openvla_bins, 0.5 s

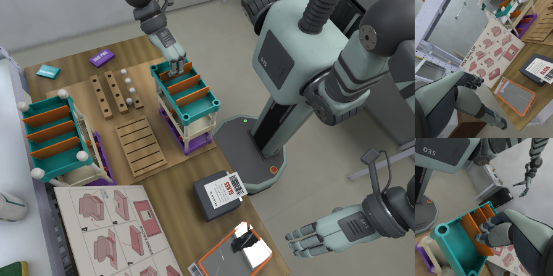R -88 -193 647, -6 45 89, 71 65 -28, 0, tips 13 33 105, 18 46 106, 3 44 105, -11 40 102. L 201 174 445, -8 43 90, 91 -33 24, 81, tips 13 10 103, 18 -89 104, 3 -89 105, -11 -90 102. Base. Camera 1576, 8 -44 -90

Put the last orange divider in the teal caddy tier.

128 130 131 128 128 128 2 128 120 131 129 134 130 128 129 129 128 130 129 128 128 128 128 128 128 255 128 128 128 128 128 128 128 128 128 128 128 128 128 128 128
